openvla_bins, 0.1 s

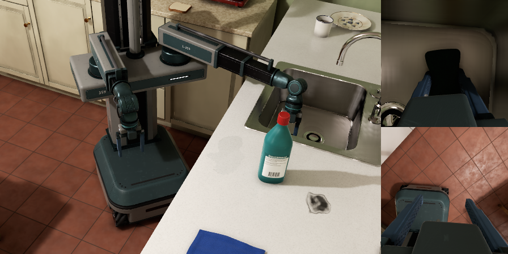R -239 98 1762, -4 76 64, -93 20 -30, 79. L 397 62 1821, -12 93 35, -97 -18 14, 45. Camera 1971, 4 -77 -64

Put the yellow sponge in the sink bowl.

128 127 128 128 128 128 252 128 127 127 128 128 128 140
